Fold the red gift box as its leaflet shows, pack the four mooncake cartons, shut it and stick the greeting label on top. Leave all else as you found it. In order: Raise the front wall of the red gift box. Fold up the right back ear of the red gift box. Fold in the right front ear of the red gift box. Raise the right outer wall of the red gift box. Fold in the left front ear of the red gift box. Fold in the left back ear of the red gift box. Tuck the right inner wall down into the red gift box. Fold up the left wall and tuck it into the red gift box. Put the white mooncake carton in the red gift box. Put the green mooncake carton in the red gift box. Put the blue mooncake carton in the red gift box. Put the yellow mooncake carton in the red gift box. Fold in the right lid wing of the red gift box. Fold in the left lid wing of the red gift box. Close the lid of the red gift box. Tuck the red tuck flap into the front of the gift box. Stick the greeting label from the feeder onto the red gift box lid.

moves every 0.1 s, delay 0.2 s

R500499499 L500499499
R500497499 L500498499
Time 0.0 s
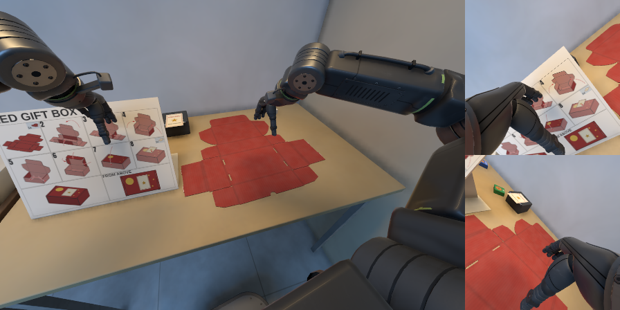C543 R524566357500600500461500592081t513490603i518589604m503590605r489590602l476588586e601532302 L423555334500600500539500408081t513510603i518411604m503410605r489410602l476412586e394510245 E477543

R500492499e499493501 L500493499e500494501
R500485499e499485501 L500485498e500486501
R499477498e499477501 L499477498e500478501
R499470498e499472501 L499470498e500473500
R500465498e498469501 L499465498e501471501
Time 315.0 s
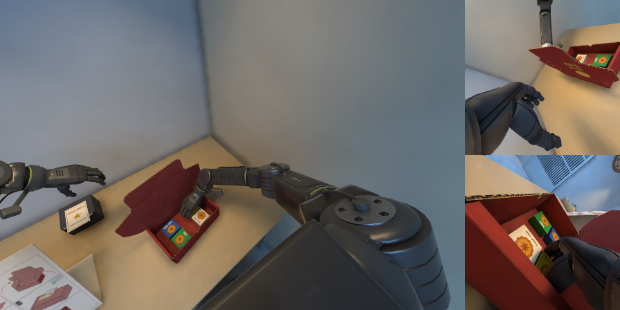C548 R459680333480598509435493424067t513499604i518579605m503579606r489579602l477580590e537603317 L388612325486597520416499446067t513501604i518421605m503421605r489420602l477421590e386584235 E471548

hold
hold
hold
hold
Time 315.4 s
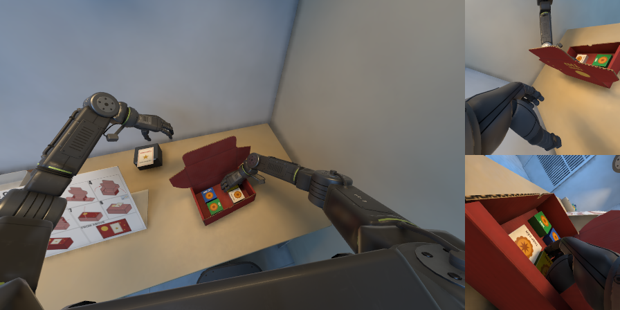C552 R498679341484598515412493452067t513499604i518579605m503579606r489579602l477580590e566601299 L429611359494597524402499479067t513501604i518421605m503421605r489420602l477421590e395583275 E491552

hold
hold
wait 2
R500499499e495508494
Re493514489
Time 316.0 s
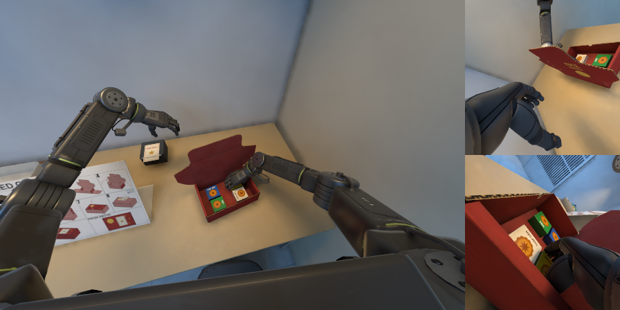C553 R503679341485598516411493456067t513499604i518579605m503579606r489579602l477580590e568601296 L434611362495597524401499483067t513501604i518421605m503421605r489420602l477421590e397582279 E494552

Re490518485
R501500499e489518484
Re486518484
Re487516486
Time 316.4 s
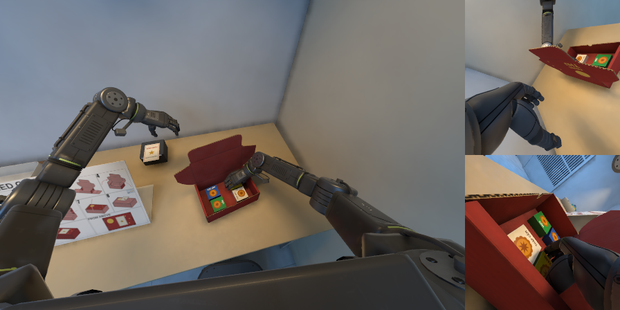C553 R503679341485598516411493456067t513499604i518579605m503579606r489579602l477580590e567604293 L434611362495597524401499483067t513501604i518421605m503421605r489420602l477421590e397582279 E494552

hold
hold
hold
hold
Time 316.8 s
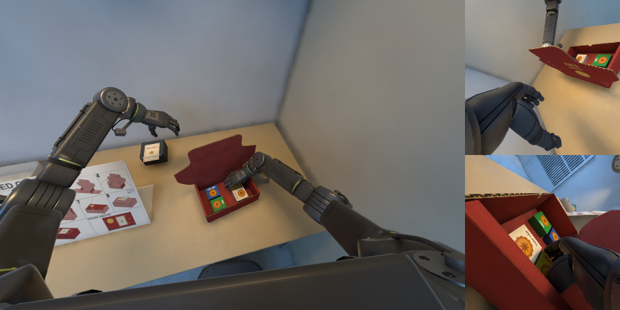C553 R503679342485598516411493456067t513499604i518579605m503579606r489579602l477580590e564610288 L434610362495597524401499483067t513501604i518421605m503421605r489420602l477421590e397582279 E494552

hold
R501480499t500503500i500497500m500498500r500497500l500497501 L489515489501494499500t500496500i500503500m500503500r500502500l500506502e486501484
R501462499t500505500i500495500m500496500r500495500l500496502 L477531478501488497500t500490500i500509500m500508500r500508500l500513502e475506467
R501447498t500505500i500494500m500496500l500495502 L469541466501483496500t500487500i500513500m500512500r500511500l500515501e469512451
R501443496499502501500t500505500i500495500m500495500r500496500 L470540457501480495500t500487500i500512500m500512500r500512500l500511500e470516442
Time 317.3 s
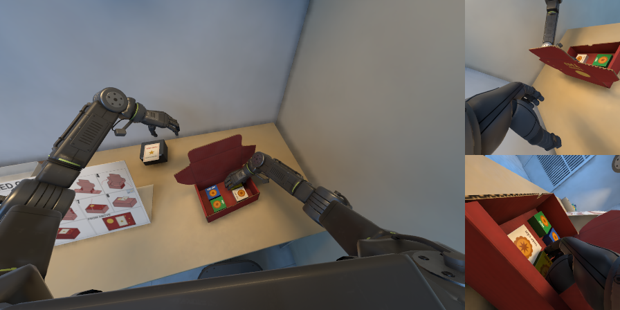C553 R503679341485598516411493456067t513499604i518579605m503579606r489579602l477580590e564610288 L434611362495597524401500483067t513501604i518421605m503421605r489420602l477422590e396582278 E494552

R502446493496507502500t500505500m500499499 L481527448501478495500t500489500i500512500m500512500r500512500l500510500
R504454489492513502500t500515499i500492500m500496499 L494512441501478495500t500490500i500512500m500512500r500512500l500504500
R507464487489517503500t500503500i500498500m500499500 L508496437501479495500t500491500i500512500m500512500r500512500l500504500
R509474486487519504500t500497500i500501500l500501499 L517486435501480495500t500491500i500505500m500506500r500506500l500504500
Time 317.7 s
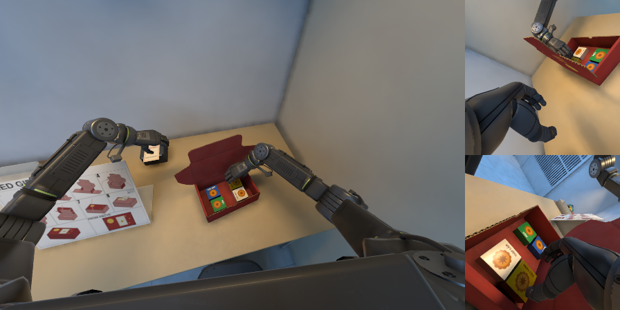C553 R503661341485598516409493458055t513506604i518572605m503573605r489573602l477574592e573607288 L425624349495597524408505461037t513485604i518436605m503435605r489434602l477439592e386586261 E494552

R511480489487521504500t500493500 L523480434501481495500t500497500i500504500m500505500r500506500
R513485493487521504500 L527479436501481495500t500497500
R517488498487521503500 L534485442501481494500t500498499i500503499m500502499
R519490502487521504500 L540493452501480494500t501489497i500507498m501504499
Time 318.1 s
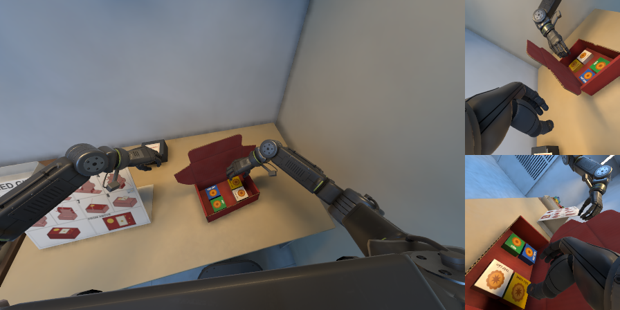C552 R505651337484598506403485479051t513508604i518571605m503572605r489573602l477573592e580607284 L427622329493597525420510440017t513476604i518446605m503446605r489445602l477444592e375579241 E494552

R521492505487521504500 L548506471501479494500t500499500i500501500m500501500
R522493507487521504500 L552518491501478494500t500494498i500503499m500502499
R523493509487521503500 L555527507501478494500t499504501i500496501m500498500
R524494510487521503500 L556532517502479495500
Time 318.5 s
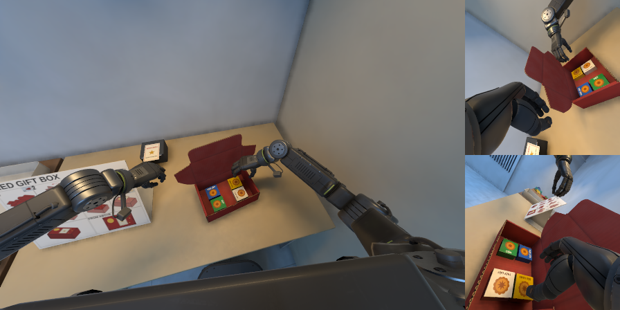C552 R510647337480598496402480505053t513507604i518572605m503572605r489573602l478572592e586607281 L439619313493597524436515425006t513470603i518452604m503450605r489448602l477445592e374577233 E494552

R525494510488521503500 L557535521502480495500t500504502m500498501
R525495511488521504500 L557537522502481496500t500502501
R524496512488521504500 L557537521501481496500
R523496513487521503500 L557538521501481496500
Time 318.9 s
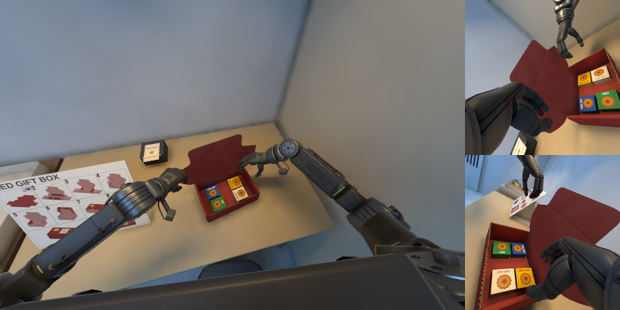C552 R518645340475596487407480531053t513507604i518572605m503572605r489573602l478572592e590606278 L456629317494597524457519412012t512473604i518448605m503448605r489448602l477445592e392605238 E494552

R522497514487521503500 L557538522501482496500
R521497515487521503500 L557539522502482496500
R521499515488521503500 L554540521502483497500e567516514
R520499517488521503500 L549542519502484497500e559509515
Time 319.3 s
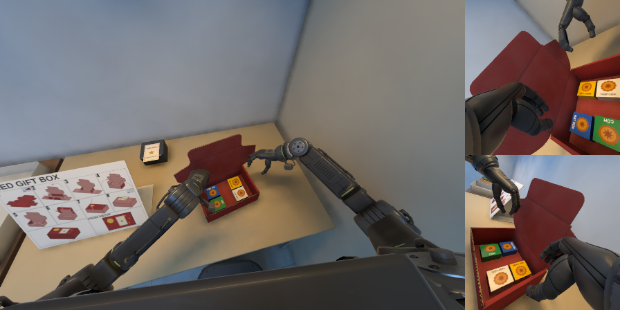C552 R525644344467592481418482555053t513507604i518572605m503572605r489573602l478572592e593605276 L474641324494597524478522405013t513474604i518448605m503448605r489448602l477445592e416621243 E494552

R519500518488521503500 L535545514501489498500
R517500519488521503500 L521549507501494499500
R515500521488521503500 L509552502
R511500525488520503500 L502553500
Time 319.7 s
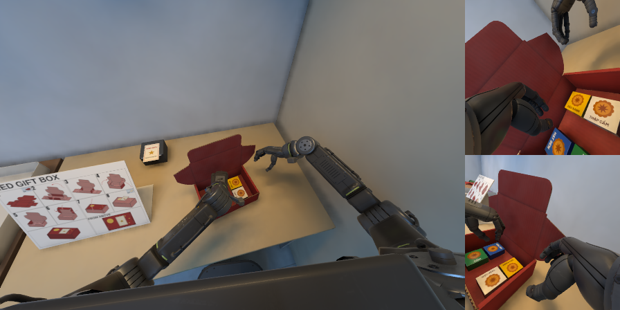C552 R531644350459588476434489574053t513507604i518572605m503572605r489573602l478572592e594604275 L490655331493597524497524403013t513474604i518448605m503448605r489448602l477445592e436625246 E494552

R500501533491516502500 L500548499
R489500538494511501500 L499542499
R486500530497506501500 L498534499
R489499517499503500500 L498528499
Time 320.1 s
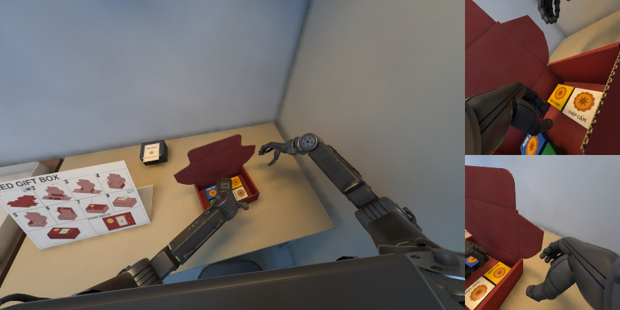C552 R535644358450583475452498588053t513507604i518572605m503572605r489573602l478572592e592603279 L492671332493597524499524403013t513474604i518448605m503448605r489448602l477445592e441626246 E494552

L499518498
hold
R499500501
L497509502t503507503
